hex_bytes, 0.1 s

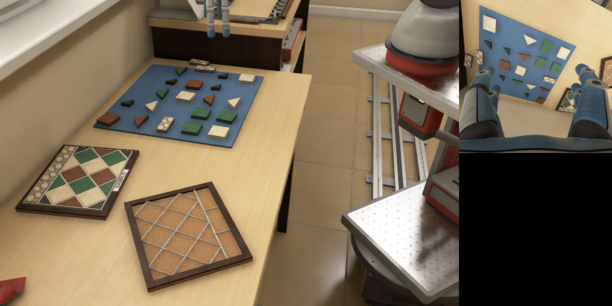R -36 399 1126, 0 100 -1, 11 -1 -99, 126, tips 18 -74 147, 18 74 147, -18 74 147, -18 -74 147. Base. Camera 670, 0 59 81, 100 0 0

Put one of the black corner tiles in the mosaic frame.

89F7447CD7F27F687D000800800800800800800800800800800800800800800800
